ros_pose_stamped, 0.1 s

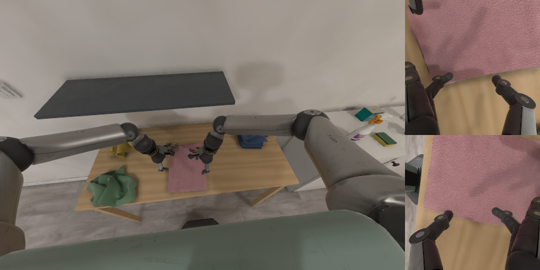R 461 -30 68, -2 28 -96, 95 30 6, 73, tips 0 -46 145, 23 102 130, 0 44 147, -23 102 129. L 500 145 69, 9 -29 -95, -94 29 -18, 73, tips 0 46 145, 23 -101 131, 0 -44 146, -23 -103 129. Base. Head -6 52. Camera 130 -7 766, 61 -6 -79, -10 -99 0
right_pose: {position: {x: 0.4605, y: -0.0298, z: 0.0683}, orientation: {x: -0.580, y: -0.802, z: -0.107, w: 0.092}}
right_gripper: {position: 0.0731}
right_thumb: {thumb_x: 0.0000, thumb_y: -0.0463, thumb_z: 0.1447}
right_index: {index_x: 0.0230, index_y: 0.1019, index_z: 0.1299}
right_middle: {middle_x: 0.0000, middle_y: 0.0444, middle_z: 0.1466}
right_ring: {ring_x: -0.0230, ring_y: 0.1024, ring_z: 0.1289}
left_pose: {position: {x: 0.4999, y: 0.1448, z: 0.0692}, orientation: {x: 0.578, y: -0.802, z: 0.144, w: 0.047}}
left_gripper: {position: 0.0733}
left_thumb: {thumb_x: 0.0000, thumb_y: 0.0465, thumb_z: 0.1449}
left_index: {index_x: 0.0230, index_y: -0.1010, index_z: 0.1307}
left_middle: {middle_x: 0.0000, middle_y: -0.0445, middle_z: 0.1464}
left_ring: {ring_x: -0.0230, ring_y: -0.1028, ring_z: 0.1290}
base: {forward: 0.0000, left: 0.0000, turn_left: 0.000}
head: {pan: -0.105, tilt: 0.908}

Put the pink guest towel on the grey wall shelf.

right_pose: {position: {x: 0.4732, y: -0.0342, z: 0.0626}, orientation: {x: -0.627, y: -0.762, z: -0.124, w: 0.107}}
right_gripper: {position: 0.0736}
right_thumb: {thumb_x: 0.0000, thumb_y: -0.0468, thumb_z: 0.1447}
right_index: {index_x: 0.0230, index_y: 0.1028, index_z: 0.1290}
right_middle: {middle_x: 0.0000, middle_y: 0.0446, middle_z: 0.1466}
right_ring: {ring_x: -0.0230, ring_y: 0.1025, ring_z: 0.1288}
left_pose: {position: {x: 0.4938, y: 0.1375, z: 0.0634}, orientation: {x: 0.629, y: -0.759, z: 0.143, w: 0.082}}
left_gripper: {position: 0.0745}
left_thumb: {thumb_x: 0.0000, thumb_y: 0.0468, thumb_z: 0.1449}
left_index: {index_x: 0.0230, index_y: -0.1031, index_z: 0.1294}
left_middle: {middle_x: 0.0000, middle_y: -0.0455, middle_z: 0.1464}
left_ring: {ring_x: -0.0230, ring_y: -0.1030, ring_z: 0.1294}
head: {pan: -0.103, tilt: 0.906}
